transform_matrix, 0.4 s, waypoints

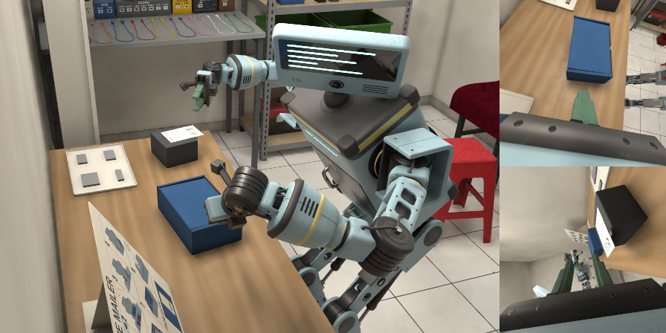R 386 -430 145, 60 80 -10, -6 -8 -100, 34. L 573 205 153, -4 -64 -77, -100 6 0, 0. Base. Camera 1008 1170 917, -40 -77 -51, -90 44 3
right matrix: 0.800 -0.057 0.597 0.386 -0.600 -0.078 0.796 -0.430 0.001 -0.995 -0.097 0.145; gripper: 0.034
left matrix: -0.047 -0.998 -0.041 0.573 -0.770 0.062 -0.635 0.205 0.636 0.002 -0.771 0.153; gripper: 0.000
base: 0.000 0.000 0.000

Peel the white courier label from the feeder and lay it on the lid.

right matrix: 0.796 -0.058 0.602 0.387 -0.605 -0.079 0.792 -0.439 0.002 -0.995 -0.098 0.143
left matrix: -0.047 -0.998 -0.041 0.573 -0.770 0.062 -0.635 0.205 0.636 0.002 -0.772 0.153
